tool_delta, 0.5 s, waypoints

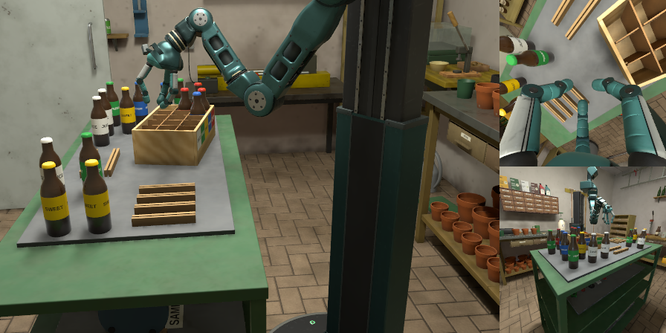R -260 329 1374, -27 96 -7, 90 28 32, 36, tips 0 -26 152, 22 13 152, -23 13 152. Base. Camera 1422, 0 36 93, 100 1 0

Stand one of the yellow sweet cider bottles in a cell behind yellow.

R334392542502485456501t500501499i500500500m500500500 B500500500
